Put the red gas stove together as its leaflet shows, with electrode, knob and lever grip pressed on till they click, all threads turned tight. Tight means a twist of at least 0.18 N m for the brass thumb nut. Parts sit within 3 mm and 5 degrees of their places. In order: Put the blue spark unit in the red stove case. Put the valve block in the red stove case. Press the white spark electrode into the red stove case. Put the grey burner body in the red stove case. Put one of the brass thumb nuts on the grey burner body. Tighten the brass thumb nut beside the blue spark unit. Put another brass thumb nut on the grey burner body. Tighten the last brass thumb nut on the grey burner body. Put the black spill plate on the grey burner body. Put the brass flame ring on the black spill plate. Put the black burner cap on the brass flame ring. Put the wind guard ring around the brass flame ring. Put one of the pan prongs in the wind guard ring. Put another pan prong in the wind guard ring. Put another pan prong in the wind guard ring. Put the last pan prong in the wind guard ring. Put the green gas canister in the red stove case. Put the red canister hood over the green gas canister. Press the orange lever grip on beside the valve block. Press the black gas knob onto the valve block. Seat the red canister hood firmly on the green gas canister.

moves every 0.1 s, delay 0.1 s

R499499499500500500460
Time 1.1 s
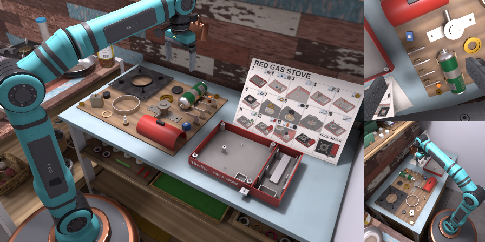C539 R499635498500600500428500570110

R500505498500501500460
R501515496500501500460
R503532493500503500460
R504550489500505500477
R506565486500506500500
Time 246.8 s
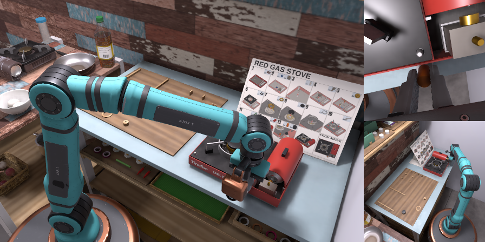C539 R552695403500600501583500444016

R499511500
R499511500
R499514500
R499515500
hold
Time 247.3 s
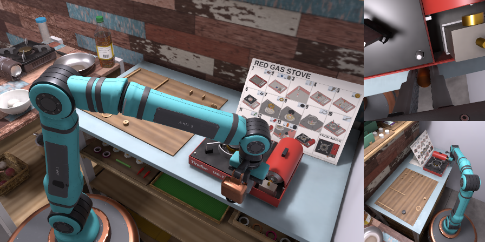C539 R552697403501600501583500444016

hold
hold
hold
hold
R499507500
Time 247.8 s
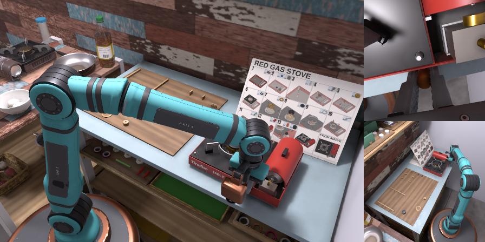C539 R552698403501600501583500444016

R499504500
R499500500
R499498500
R499497500
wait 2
R499497500500500500510
R499497500500500500508
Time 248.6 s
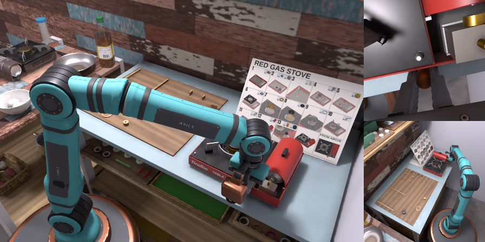C539 R552698403500600501583500444018

hold
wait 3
R498497500
R498488500
R498477500
R497462502500499500500
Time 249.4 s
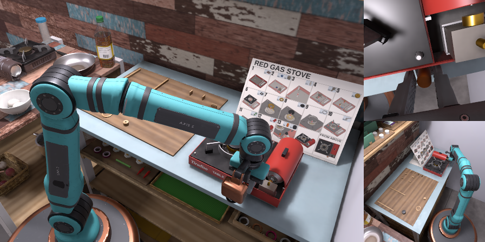C539 R552697403500600501583500444024

R494451505500498500500
R484444516500493500500
R471445528500487500500
R457459542500480500500
R447477552500475500525
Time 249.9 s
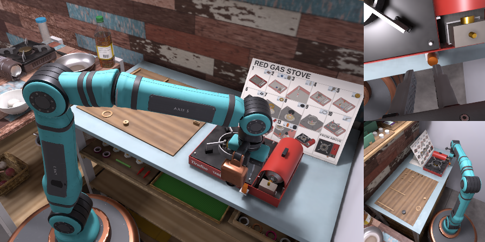C539 R549679407500600500586500449024

R442493557500473500500
R440502560500472500500
R439506560500472500500
R439508561501472500500
R438508561501471500500
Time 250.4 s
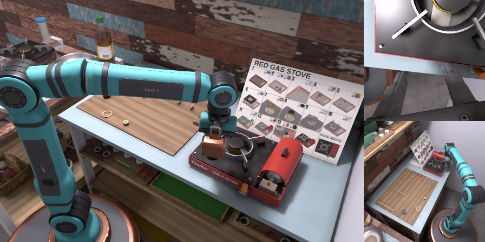C539 R527675429500600500599500483049

R438508561501471500500
R438508561501471500500
R439508561501472500500
R439509560500472500500
R439509561500472500500
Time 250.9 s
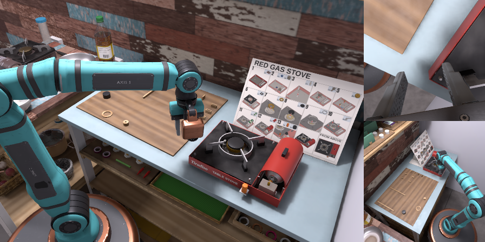C539 R503679453500600500597500523049

R438509561501471500500
R439508561501471501500
R439508560501471501500
R439508560501471501500
R439508561501472501500
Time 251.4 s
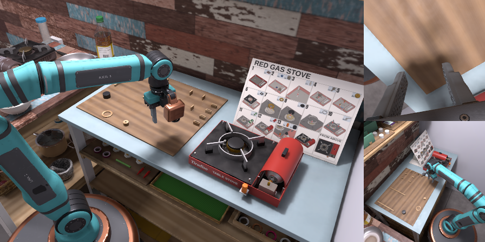C539 R479682477501600499581500558049

R439509561501472501500
R439509561501472500500
R439508561501471500500
R439508562501471501500
R439508562501471501500
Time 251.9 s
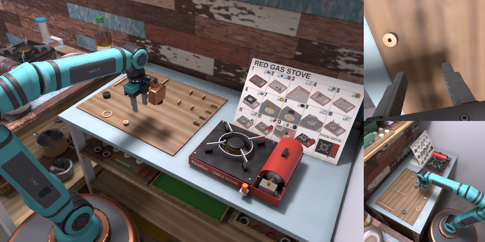C539 R454686501501600499553500585049

R439509562501472501500
R438508562501472501500
R438508561501472501500
R439509561500472501500
R442509558501473501500
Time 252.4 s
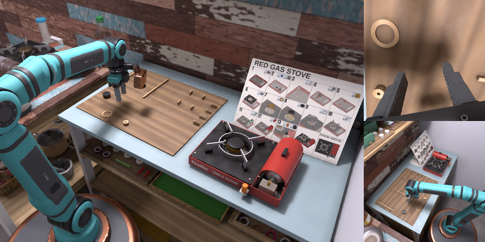C539 R430689526501600499516500599049

R446510554501475501500
R458512542501480501500
R470514530501486501500
R484511517
hold
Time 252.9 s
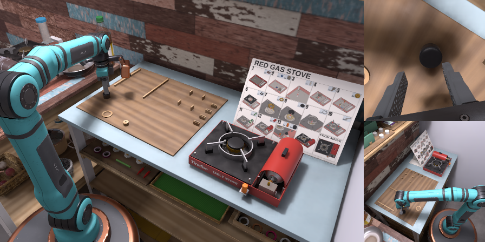C539 R411694545501600500484501599049

hold
hold
R499499499500500500500
hold
R500500499
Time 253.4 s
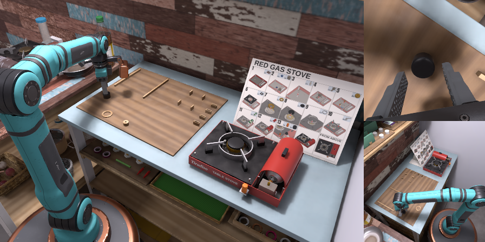C539 R409696547500600500481500598049

R500507498
R500514498
R500520498
R500521499
R500516498
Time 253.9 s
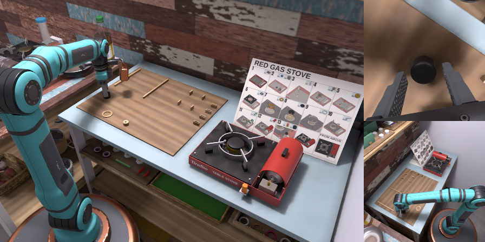C539 R409700547500600500481500598049

hold
hold
R499500499
hold
hold
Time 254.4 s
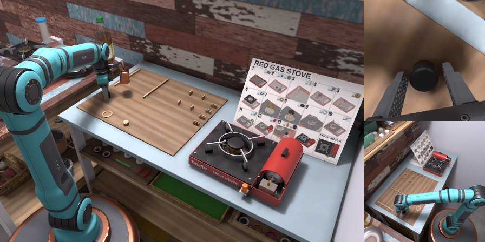C539 R409704547500600500481500598049

R500499499
hold
R501499498
hold
R501499498
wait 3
R500499499500500500460
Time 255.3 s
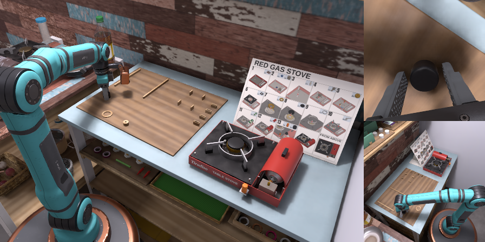C539 R409704547500600500481500598049

R500499499500500500460
R500499499500500500461
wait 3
R500493498
R501483498
R510475490
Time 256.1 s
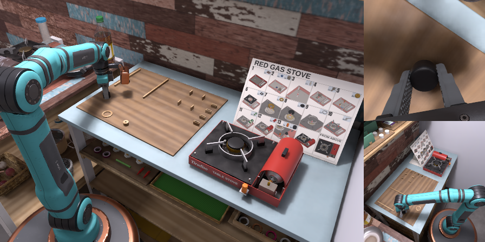C539 R409703546500600500481500598034

R527473476
R543477460
R554483449
R559488443
R561491440
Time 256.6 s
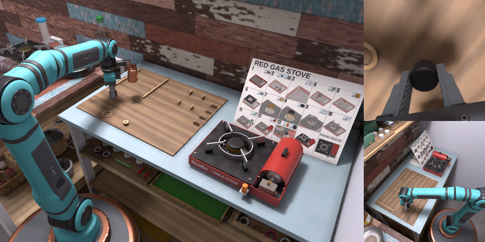C539 R420695537499600500481500598034

R561492438
R560492436
R559492435
R558493434
R557493434
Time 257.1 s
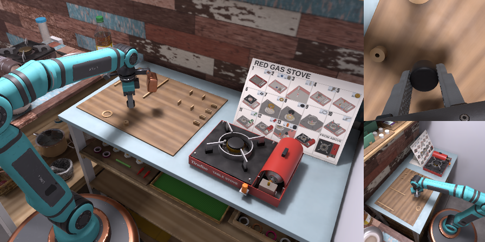C539 R447692511499600501481499598034

R556493433
R555493433
R555493432
R554493431
R554492430
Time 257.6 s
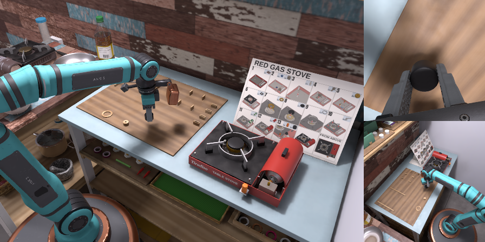C539 R469689485499600501481499598034

R554492430
R554492431
R554493431
R554493431
R555493432
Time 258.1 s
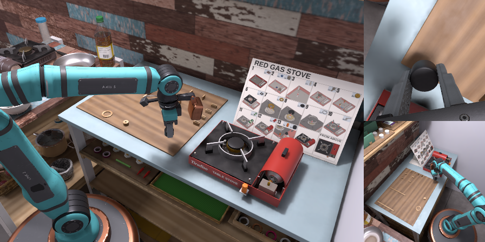C539 R491687458500600501481499598034

R557493433
R559493434
R560493436
R562493438
R564493441
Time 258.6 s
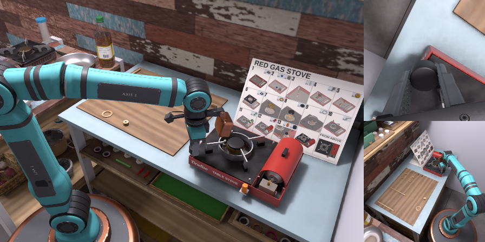C539 R514684433500600501481499598034

R567493445
R570493449
R574493455
R577493462
R578494468
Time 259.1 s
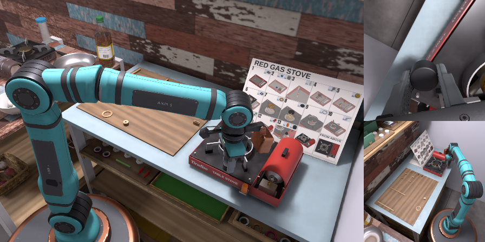C539 R542681412500600500481500598034

R575495472
R564499477500499499500
R548504483
R530507489
hold
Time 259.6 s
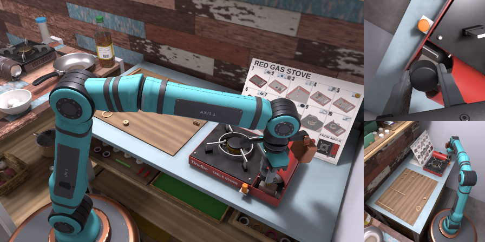C539 R568681403500600500480500598034

hold
hold
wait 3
R498498501
hold
hold
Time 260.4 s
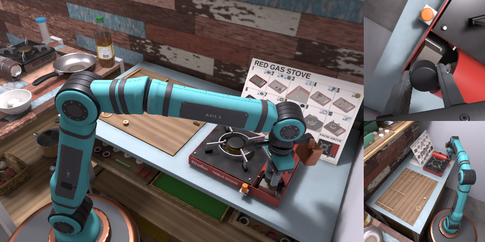C539 R571683402500600500480500598034

hold
hold
R498505501500500499500
R498511501499500498500
R498515501
R499516501
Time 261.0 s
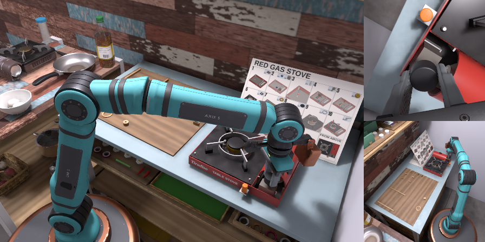C539 R571685402501600500480500598034

R499515500
R499514500
R498513500
R498515500
R499515500
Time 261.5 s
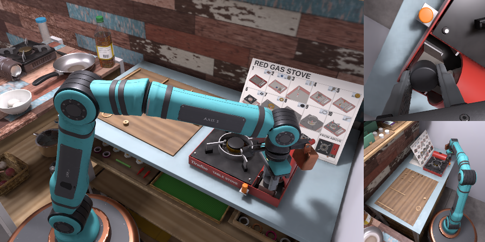C539 R570689402503600499480501598034

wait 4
R498509500
R498505500
R498501500
R498497500
hold
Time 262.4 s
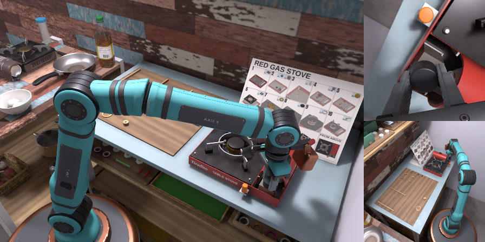C539 R571689402502600499480501598034

hold
R498497500
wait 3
R498498500501500500510
R499499500501500500509
R499499500
hold
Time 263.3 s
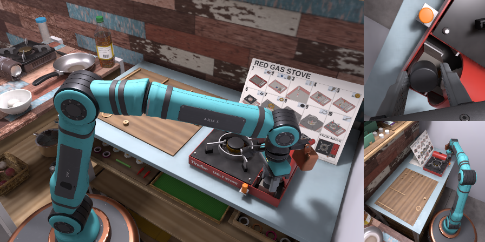C539 R570689402502600500480501598043

hold
hold
R498497500
R498489500
R498479500500500500540
R496466500500500500540
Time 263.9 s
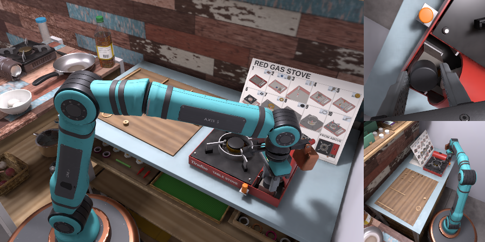C539 R570688402502600500480500598043

R492457501500500500540
R480452505500500500538
R468452507
R455456507
R448461505
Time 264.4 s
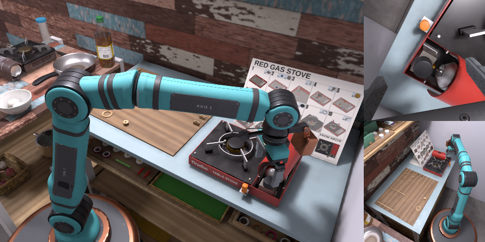C539 R564672403502600500480501598110

R452470504
R462478504
R476487503
hold
hold
